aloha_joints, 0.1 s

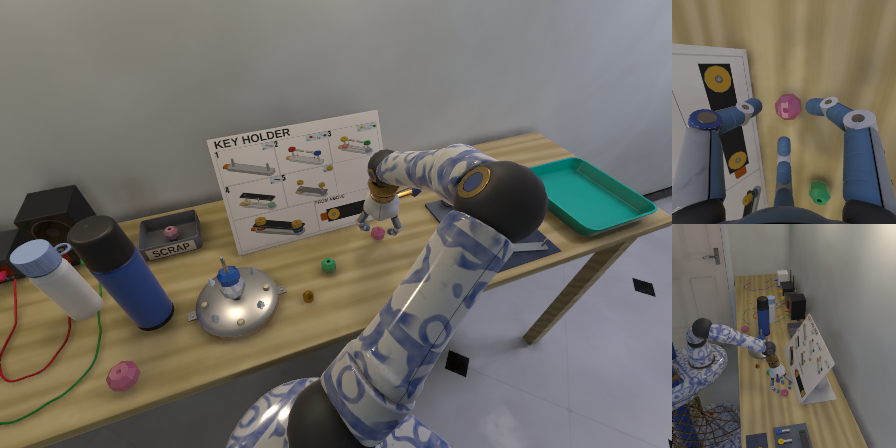R joints 108 46 59 103 -61 44 -136, 280 -498 933, 13 -29 -95, -39 86 -32, 57, tips 0 -37 147, 32 18 147, -31 18 147. Torso joints 535. Base. Camera -11 86 1562, 43 -57 -70, -80 -60 0
[1.882, 0.800, 1.024, 1.791, -1.061, 0.773, -2.374, 0.40, 0.000, -0.037, 0.147, 0.032, 0.018, 0.147, -0.031, 0.018, 0.147, 0.535, 0.000, 0.000, 0.000]

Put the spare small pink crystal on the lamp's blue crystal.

[1.877, 0.798, 1.020, 1.791, -1.060, 0.773, -2.362, 0.40, 0.000, -0.037, 0.147, 0.031, 0.018, 0.146, -0.032, 0.018, 0.147, 0.535, 0.000, 0.000, 0.000]
